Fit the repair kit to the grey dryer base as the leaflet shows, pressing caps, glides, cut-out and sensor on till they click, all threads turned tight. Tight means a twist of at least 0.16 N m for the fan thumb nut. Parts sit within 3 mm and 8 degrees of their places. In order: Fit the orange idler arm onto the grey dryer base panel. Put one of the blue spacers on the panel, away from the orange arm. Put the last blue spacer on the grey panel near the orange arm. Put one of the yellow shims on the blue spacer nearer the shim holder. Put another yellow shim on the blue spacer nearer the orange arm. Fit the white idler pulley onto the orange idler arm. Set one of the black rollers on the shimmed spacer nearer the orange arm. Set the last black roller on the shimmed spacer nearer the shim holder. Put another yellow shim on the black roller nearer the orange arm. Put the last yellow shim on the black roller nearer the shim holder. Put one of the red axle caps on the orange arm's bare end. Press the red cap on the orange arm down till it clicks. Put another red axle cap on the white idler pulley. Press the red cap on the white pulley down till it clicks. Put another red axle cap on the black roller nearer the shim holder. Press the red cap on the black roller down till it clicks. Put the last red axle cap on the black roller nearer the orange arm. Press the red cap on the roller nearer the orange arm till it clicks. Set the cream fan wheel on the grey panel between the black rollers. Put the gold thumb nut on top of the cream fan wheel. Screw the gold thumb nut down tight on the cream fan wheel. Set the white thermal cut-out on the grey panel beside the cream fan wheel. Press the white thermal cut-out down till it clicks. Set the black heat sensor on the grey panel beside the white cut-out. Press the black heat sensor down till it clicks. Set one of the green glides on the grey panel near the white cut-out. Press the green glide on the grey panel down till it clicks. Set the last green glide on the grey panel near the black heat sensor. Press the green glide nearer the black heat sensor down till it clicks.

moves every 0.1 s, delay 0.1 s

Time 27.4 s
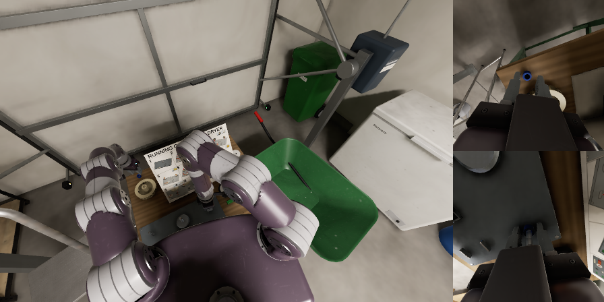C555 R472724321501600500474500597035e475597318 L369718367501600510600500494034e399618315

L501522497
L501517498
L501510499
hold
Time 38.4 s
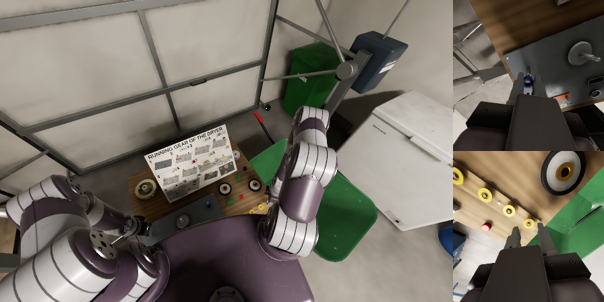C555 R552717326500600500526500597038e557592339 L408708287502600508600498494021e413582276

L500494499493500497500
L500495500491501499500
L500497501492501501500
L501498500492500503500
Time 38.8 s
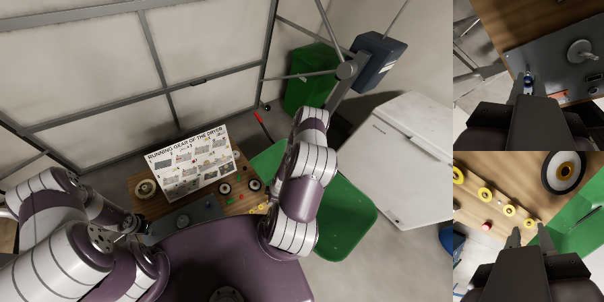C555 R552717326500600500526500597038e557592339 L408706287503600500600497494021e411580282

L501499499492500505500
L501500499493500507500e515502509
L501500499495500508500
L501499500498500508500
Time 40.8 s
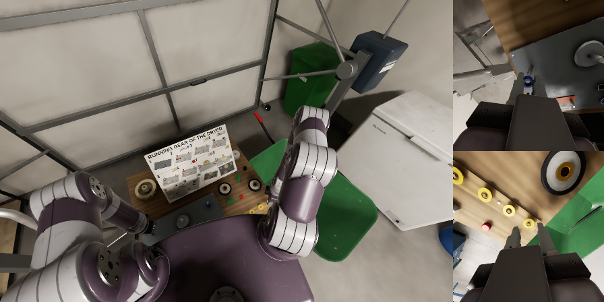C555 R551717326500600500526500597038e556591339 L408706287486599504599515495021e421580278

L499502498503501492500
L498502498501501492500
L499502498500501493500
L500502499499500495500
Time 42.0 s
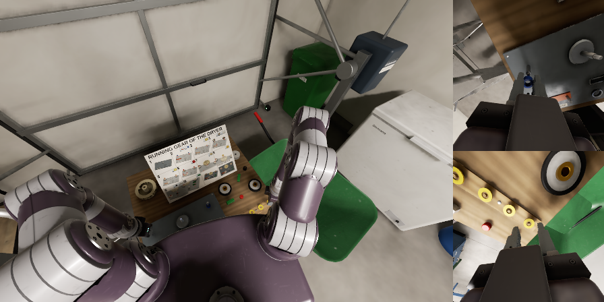C555 R552718326500600500526500597038e556592339 L408708287501600508600500494021e409581280

L501504504502500500500
L501504504
L500509502
L500513500
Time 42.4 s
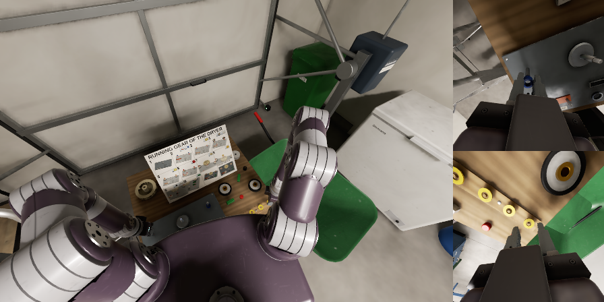C555 R552718326500600500526500597038e556592339 L409710288501600509600500494021e409583281

L500510499
hold
hold
hold
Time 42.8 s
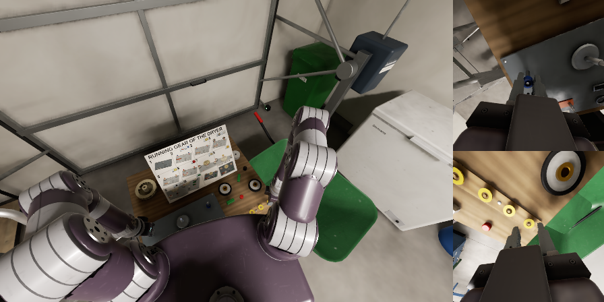C555 R552718326500600500526500597038e557592339 L409714289501600510600500494021e408587282

L500509499
L500519499e490519508
Re500500501 L500523499e488524510
L500522499
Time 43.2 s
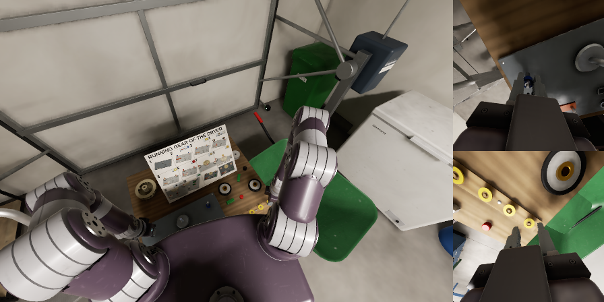C555 R551717326500600500526500597038e556592339 L408718289501600510600500494021e407590284

L500516499
L501510499
L501504499
hold
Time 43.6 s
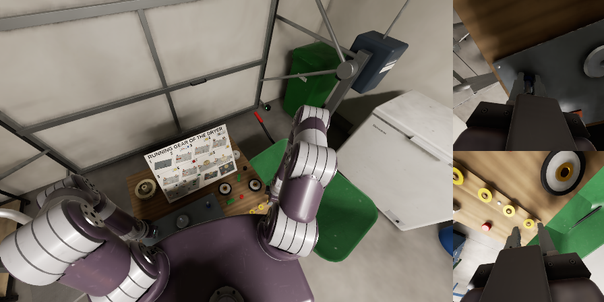C555 R552717326500600500526500597038e557591339 L409724288501600509600500494021e405597285

hold
hold
L500500499501500500513
hold
hold
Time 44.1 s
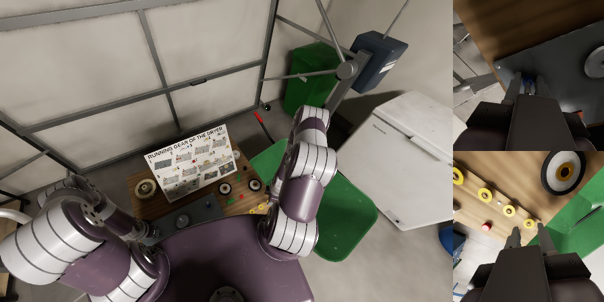C555 R552717326500600500526500597038e557591339 L408725288501599510600500494034e405598285

hold
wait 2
R501510499
R502519499
R502521499
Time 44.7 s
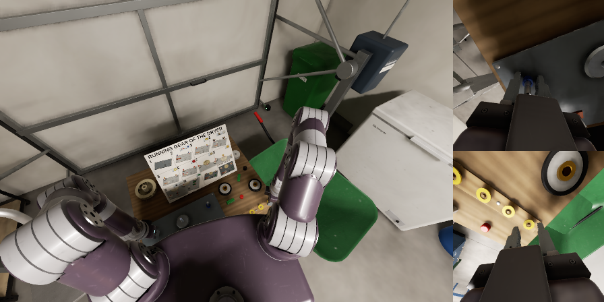C555 R552720326500600500526500597038e557593339 L409725289501599510600500494034e405598286

R501517500
R500510500
L500499499
R500499499
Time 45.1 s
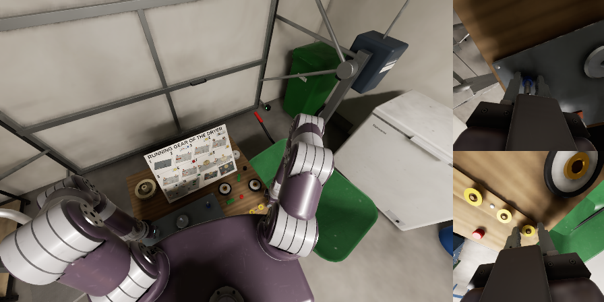C555 R552726326500600500526500597038e558601340 L408725288501599510600500494034e404598285

R500499499500500500480
hold
hold
hold
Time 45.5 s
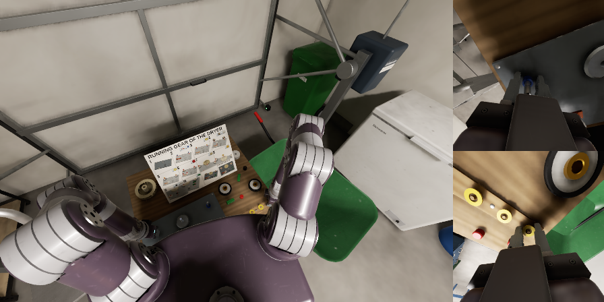C555 R552726326500600500526500597026e558601340 L408724288501599510600500494034e405598285

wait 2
R500490499 L500491499
R497480499 L500480499
R482473501 L500465499500501500500
R465473503 L501456500499502500500
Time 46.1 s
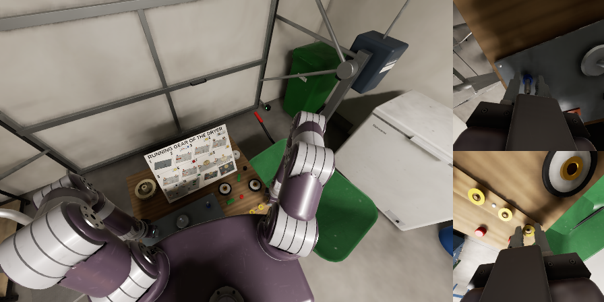C555 R552722326500600500526500597026e557597340 L408721288501599510600500494034e405594285

R452477506 L505459506498508500500
R446483507 L511470513497512500500
R444487507500499501500 L521480521496507500500
R445488507 L530486527495499500500
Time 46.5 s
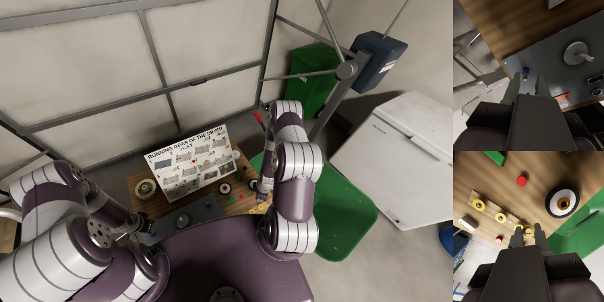C555 R534713329501600500526500597026e534587342 L411705291501600508599501485034e412578285

R445488507 L538486523495492500500
R446488507 L539485517496490499500
R445488507500499501500 L533489511498493499500
R444488507 L523496509499497499500
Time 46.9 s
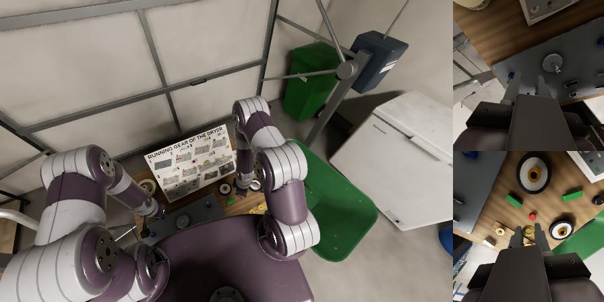C555 R511708332501600500525500597026e509581336 L424699301500600501600500492034e427572290

R443488507 L512500505
R443488508 Le503501506
R445488508 L501501498500500500500
R447488509
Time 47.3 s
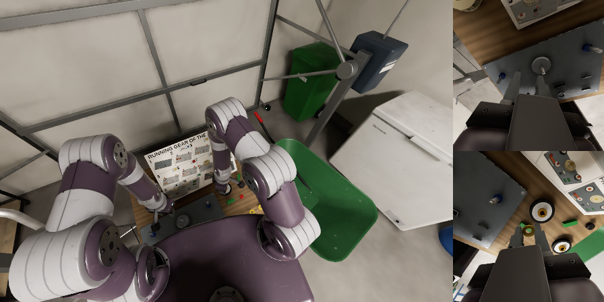C555 R485703335500600500525500597026e491576325 L430698303500600500600500494034e432571295

R458490506
R472494503500499501500
R486497501
hold
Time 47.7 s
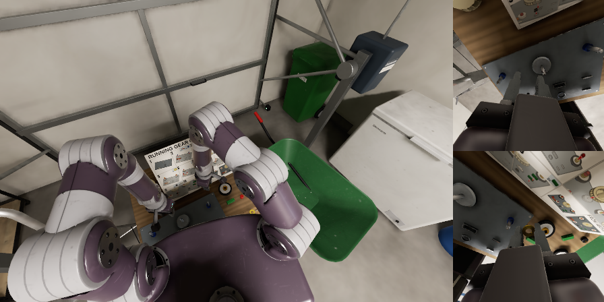C555 R471699338501600500524500597026e486575322 L430698304500600500600500494034e432571295

hold
R501499500
hold
hold
